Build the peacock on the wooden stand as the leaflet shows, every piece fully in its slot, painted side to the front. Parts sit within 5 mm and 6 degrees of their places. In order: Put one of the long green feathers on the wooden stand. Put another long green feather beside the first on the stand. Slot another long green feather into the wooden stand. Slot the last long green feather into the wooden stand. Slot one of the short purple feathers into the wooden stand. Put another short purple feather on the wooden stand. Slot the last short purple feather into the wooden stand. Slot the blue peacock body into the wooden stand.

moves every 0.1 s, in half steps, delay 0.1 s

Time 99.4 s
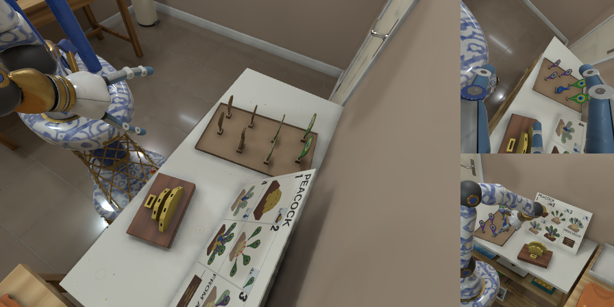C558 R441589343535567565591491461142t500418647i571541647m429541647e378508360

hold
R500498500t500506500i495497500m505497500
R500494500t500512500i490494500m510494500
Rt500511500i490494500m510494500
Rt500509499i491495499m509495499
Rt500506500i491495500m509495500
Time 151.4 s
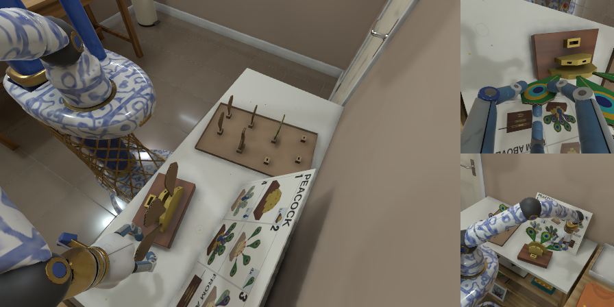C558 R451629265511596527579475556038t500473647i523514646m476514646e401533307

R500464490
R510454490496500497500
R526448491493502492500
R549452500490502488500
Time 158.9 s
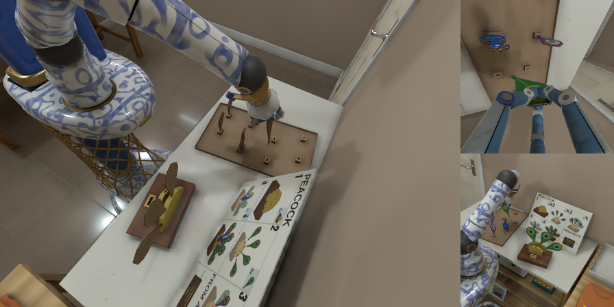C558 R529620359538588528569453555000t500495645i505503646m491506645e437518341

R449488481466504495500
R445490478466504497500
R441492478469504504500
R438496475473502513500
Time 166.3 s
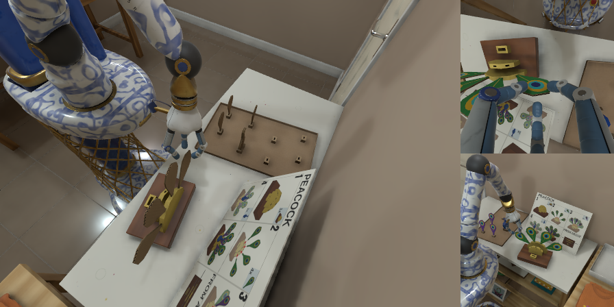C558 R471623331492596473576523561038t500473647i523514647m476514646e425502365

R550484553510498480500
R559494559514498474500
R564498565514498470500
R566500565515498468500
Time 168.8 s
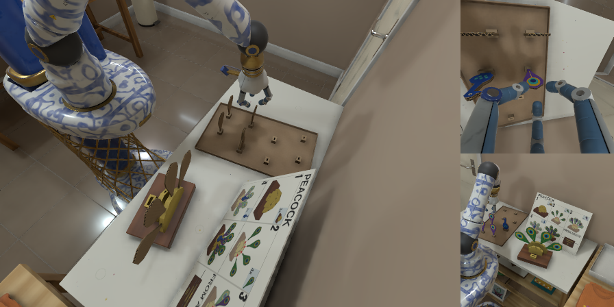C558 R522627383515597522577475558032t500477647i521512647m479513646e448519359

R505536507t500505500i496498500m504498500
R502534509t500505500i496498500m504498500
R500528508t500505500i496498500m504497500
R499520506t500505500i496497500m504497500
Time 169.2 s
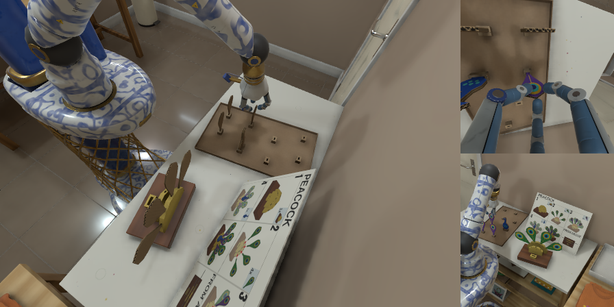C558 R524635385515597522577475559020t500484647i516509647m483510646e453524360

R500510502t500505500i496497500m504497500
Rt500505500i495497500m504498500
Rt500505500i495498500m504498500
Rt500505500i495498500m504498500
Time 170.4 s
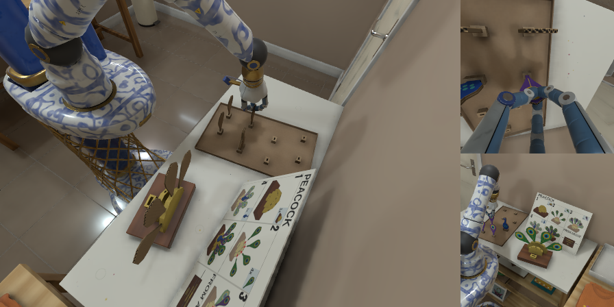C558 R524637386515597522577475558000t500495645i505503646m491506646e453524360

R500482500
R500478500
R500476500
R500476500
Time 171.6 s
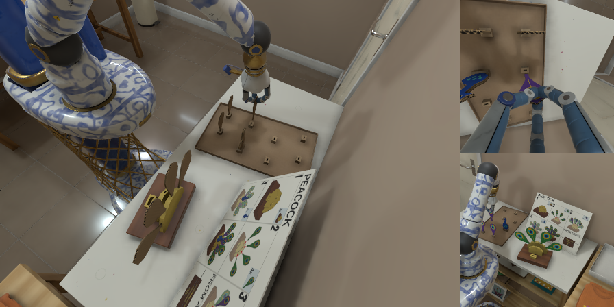C558 R524627386515597521577475558000t500495645i505503646m491506646e450520361

R472464480498502491500
R461450469497502487500
R453436460493502484500
R451428451491502484500
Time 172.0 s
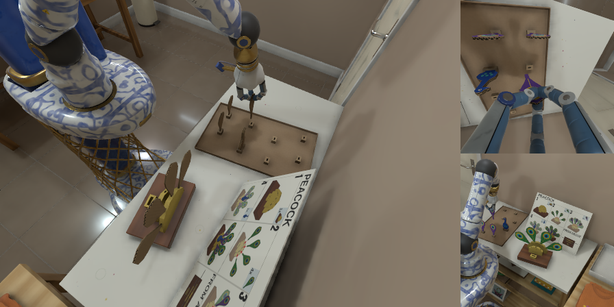C558 R517618380523595518576470558000t500495645i505503646m491506646e435508360

R454424447491500484500
R457424442493500482500
R459424440493502482500
R461424441492502482500
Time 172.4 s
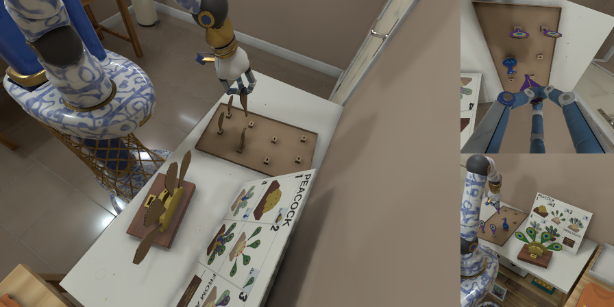C558 R509604369535593513572464559000t500495645i505503646m491506646e419500362

R461426441492502482500
R459426440493502484500
R459426440493502484500
R459430440491502484500
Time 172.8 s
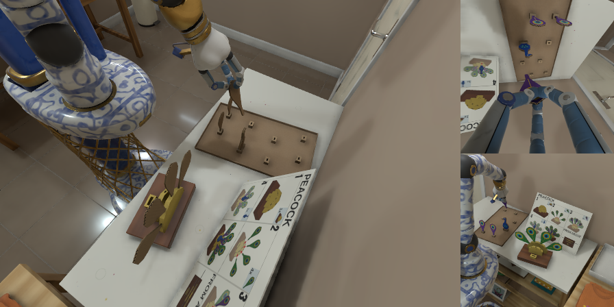C558 R499585355549587506567457561000t500495645i505503646m491506646e398494376

R452440439490500488500
R444452437491500492500
R436470435493502496500
R428482436491502502500
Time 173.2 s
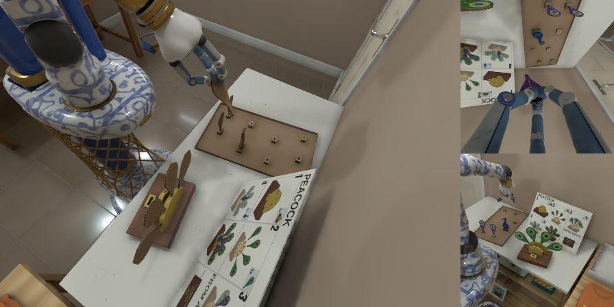C558 R490574343557582501564455563000t500495645i505503645m491506646e391494385

R424488435493502505500
R422492435492502507500
R420494432492502507500
R420494432492500507500
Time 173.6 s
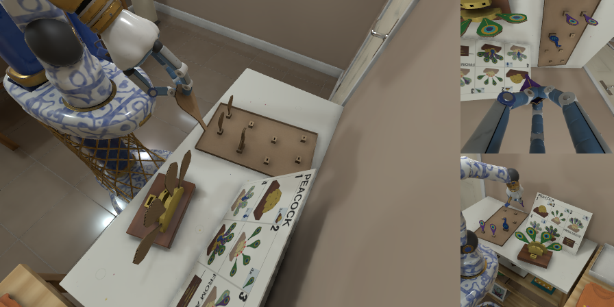C558 R471570327556583495565460565000t500495645i505503645m491506646e387495389

R424498435494500507500
R430506436498500508500
R441524441506498509500
R454540445516496510500
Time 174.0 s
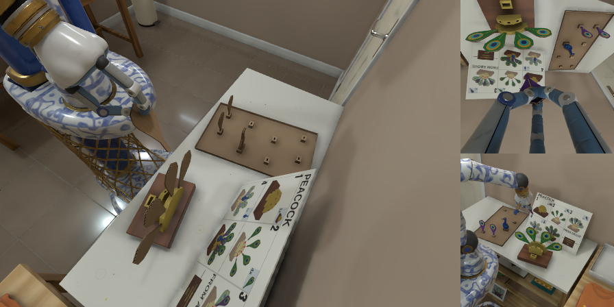C558 R455570313553585494566464566000t500495645i505503645m491506646e388494384

R464556448525492507500
R471566451531490507500
R477570454533492509500
R477572454533492509500
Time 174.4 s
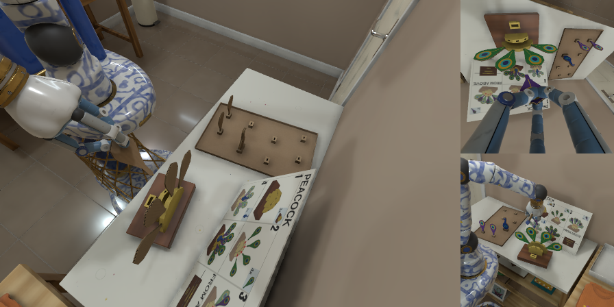C558 R449581304549587511564456563000t500495645i505503645m491506646e395494367

R476572456533490507500
R476570456533490507500
R476570456533492507500
R478570457533492507500
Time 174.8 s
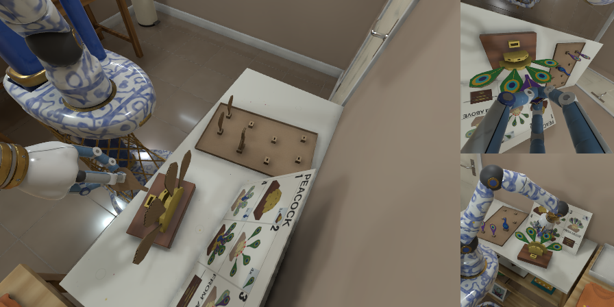C558 R443596295542583537563444554000t500495645i505503645m491506646e403504340

R478570457534490505500
R483568456534490505500
R496560452531492507500
R510552451527492506500
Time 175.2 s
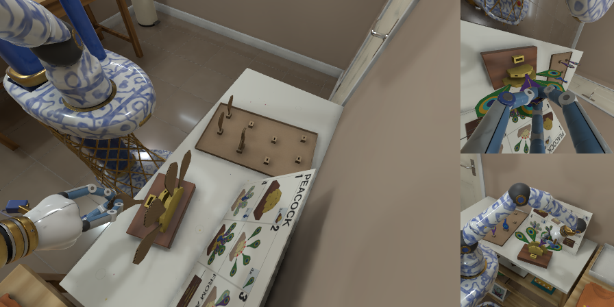C558 R439610285534572561562434543000t500495645i505503645m491506646e406524315

R524538456523494505500
R530526465518496504500
R524516483510498500500
R515510495504500499500
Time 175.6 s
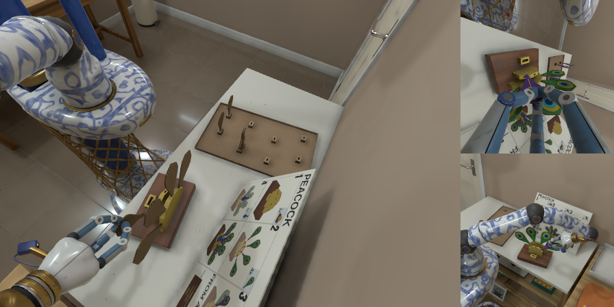C558 R443619275527560575563430533000t500495645i505503645m491506646e411551300

hold
R502500498
hold
hold
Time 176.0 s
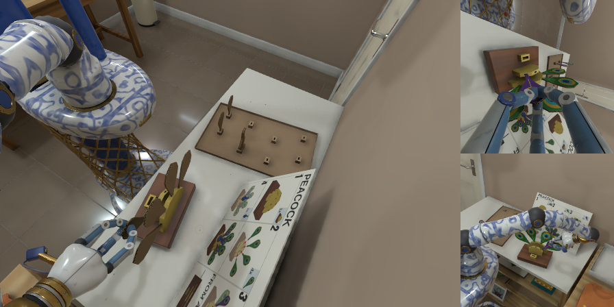C558 R444620275528559576563429532000t500495645i505503645m491506646e411552300

hold
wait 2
R504502503500498500500
R509504504500498502500
R511504504499498504500
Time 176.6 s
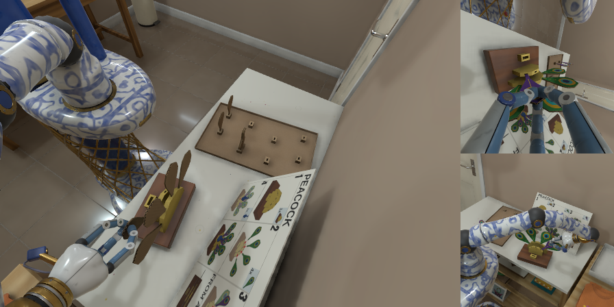C558 R445621275527559576563430533000t500495645i505503645m491506646e412552300

R507504504
R504504503500498500500
hold
hold
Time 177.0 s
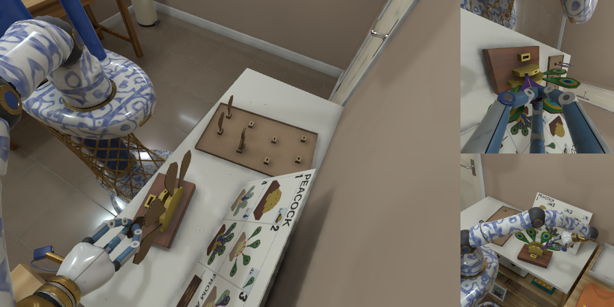C558 R446621276525560576563430533000t500495645i505503645m491506646e413553300

hold
R500498500
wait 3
R501504504
R503506507
R503508507
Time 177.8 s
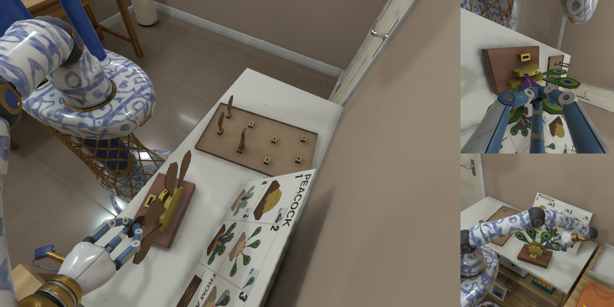C558 R446622276525560576563430534000t500495645i505503645m491506646e413552301

R501508506
hold
R500502502
hold
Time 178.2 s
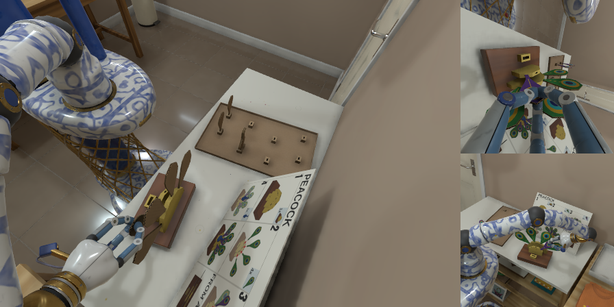C558 R447623277525560576563430534000t500495645i505503645m491506646e413552301

hold
hold
R501504504
R503508507
R504512509
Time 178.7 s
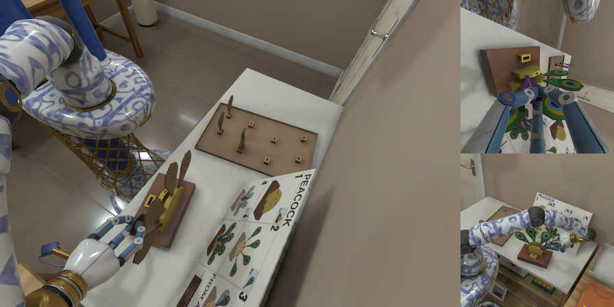C558 R447624278525559576563430533000t500495645i505503645m491506646e413552301

R502512509
R502510509
R503508507
R501506504
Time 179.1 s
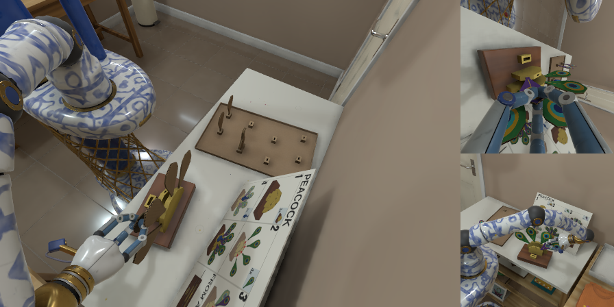C558 R448627280525560576563430533000t500495645i505503645m491506646e414551301

R499504504
R500502502
hold
hold
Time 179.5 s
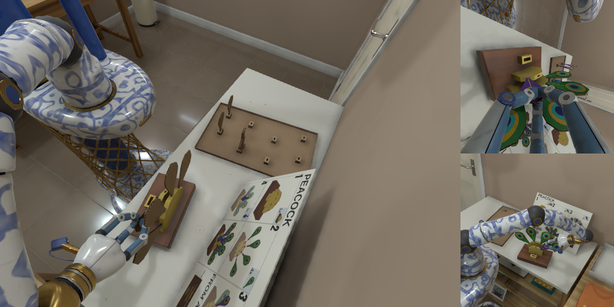C558 R448627280525560576563430534000t500495645i505503645m491506646e414551301

Rt500529477i466480464m536479464
Rt500519485i475485476m527484476
Rt500496497i498498494m505496494
Rt500480501i516509501m488506501
Rt500479502i518511502m485509502
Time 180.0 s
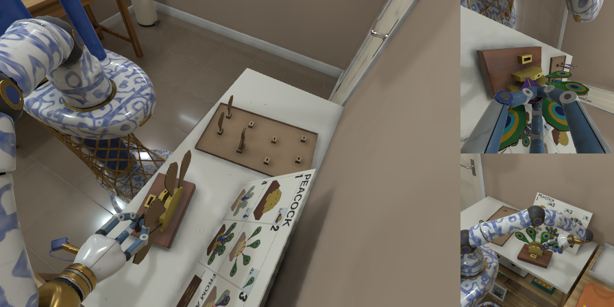C558 R448627280525560576563430534002t500492644i507502644m490505644e414551301

Rt500481503i517512504m484510503
Rt500493501i508505502m493505501
Rt500499500m499501500
hold
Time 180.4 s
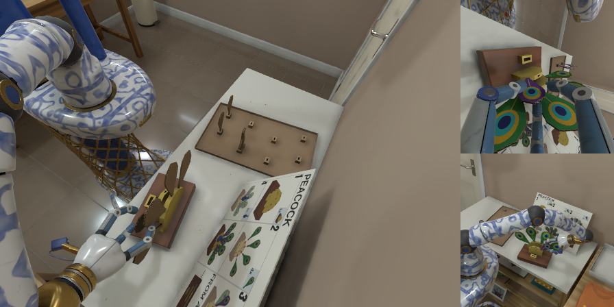C558 R447627280525560576563430534040t500472647i524514647m475514647e414551301

Rt500501500
Rt500501500
R499496496
R496490489
R494480478
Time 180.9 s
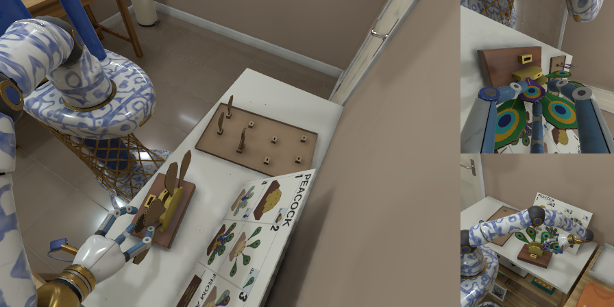C558 R447626279525560576563430534038t500473647i524514647m476514647e413552301

R494470472498500500500
R504458472492502498500
R517444477487506495500
R535432489479508494500
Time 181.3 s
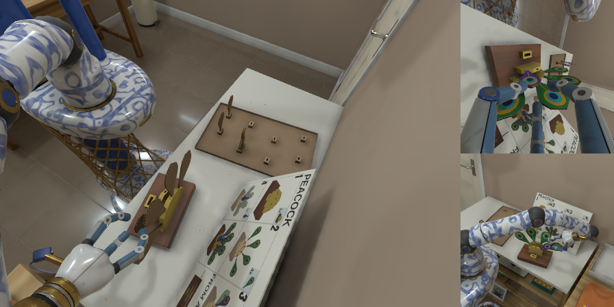C558 R448617273528563572563431536038t500473647i524514647m476514647e412549301

R549426500473508492500
R560428515469510490500
R566434526468512489500
R567444541468512489500e511400584
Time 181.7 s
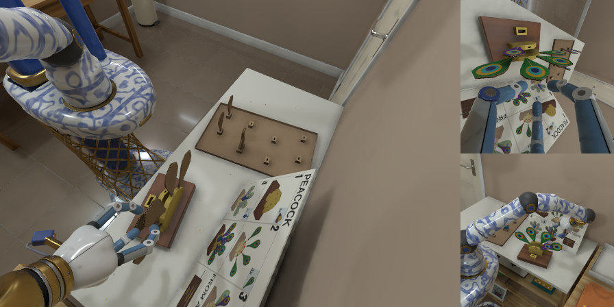C558 R461603275537575554561436547038t500473647i524514647m476514647e413528314

R571452552468512489500
R572460558467512491500
R572462564467510491500
R572464566468510489500
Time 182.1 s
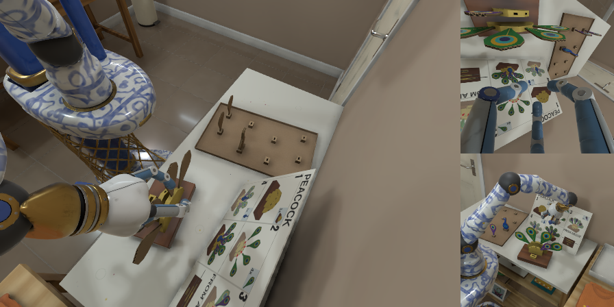C558 R477594287547583531561444556038t500473647i524514647m476514647e414510334

R572464564468512489500
R572464564468512489500
R574464567468510489500
R572466566467510491500
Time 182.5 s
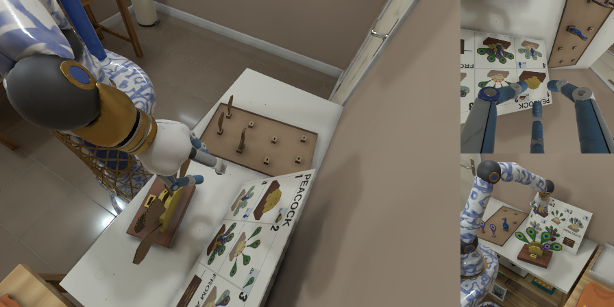C558 R494587301556583506562454564038t500473647i524514647m476514647e411500353

R568472565469512493500
R553486568474510499500
R537502575480508506500
R518520579487506514500
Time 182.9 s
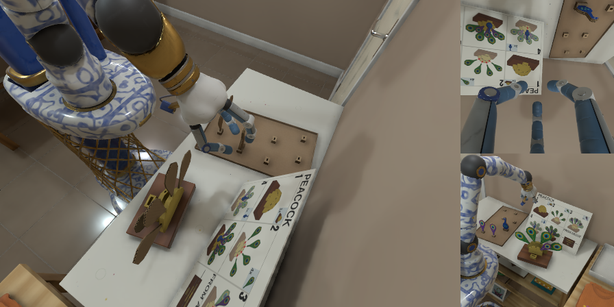C558 R504583314557581487565465567038t500473647i524514647m476514647e409497363

R501536584492504521500
R490546586495506525500
R488552585498506528500
R486552585498506528500
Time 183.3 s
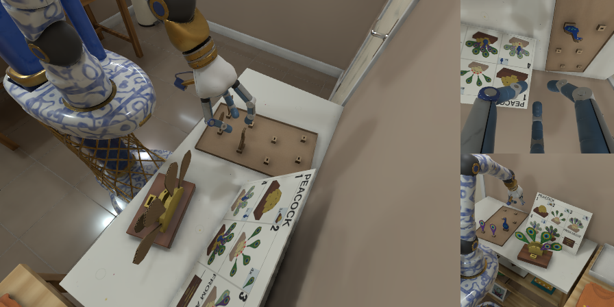C558 R504592332543588480572480567038t500473647i524514647m476514647e411497370

R486552585498506530500
R486554587498506530500
R486554587498504528500
R486552587499504526500
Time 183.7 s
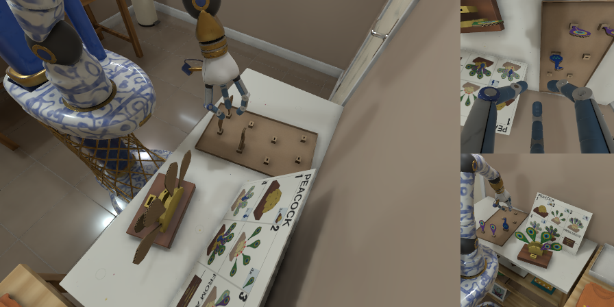C558 R499605354519595476577500564038t500473647i524514647m476514647e422500376

R484552587499504526500
R483554582499504524500
R484554576500504520500
R485550560499502516500
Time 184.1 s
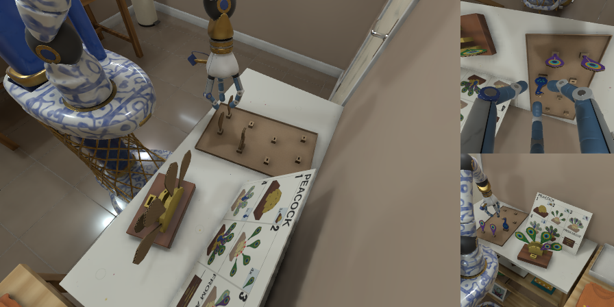C558 R495617371501597474578515561038t500473647i524514647m476514647e433505383

R489542541500502510500
R494530521
R498518508502500502500
R498508502
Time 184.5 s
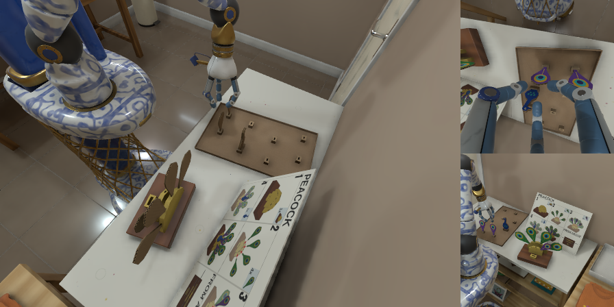C558 R494624377497596474577519560038t500473647i524514647m476514647e437508385

hold
hold
hold
hold
R499510496500502500500t500505500i494497499m505497500
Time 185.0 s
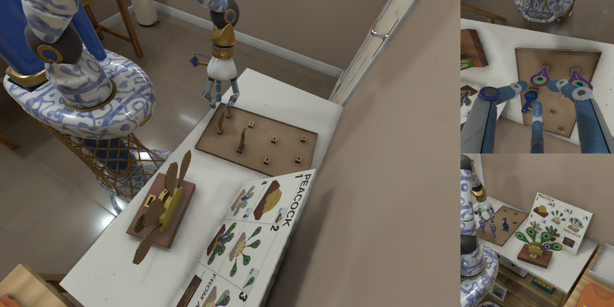C558 R494624377496596474577519560038t500473647i524514647m476514647e438508385

R498522491
R498530489t500505500
R498534491t500505500i496497500m505497500
R496536491498502500500t500505500i496498500m505497500
